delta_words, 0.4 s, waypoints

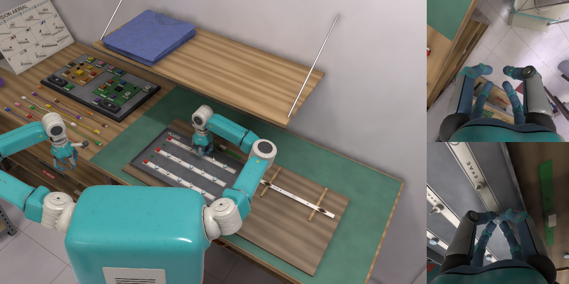R -15 1257 1172, 0 100 0, 97 0 -23, 12, tips 0 -13 122, 13 0 122, 0 12 122, -13 0 122. L -539 1169 1009, 0 100 -1, 80 0 -61, 29, tips 0 21 123, 21 0 123, 0 -21 123, -21 0 123. Base. Camera 2116, 2 71 70, 100 -3 0

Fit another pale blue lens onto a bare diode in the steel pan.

R down 8 near 1 open 5t500497500i503500500m500503500r497500500 L right 0 open 1t500500500i500500500m500499500r500500500
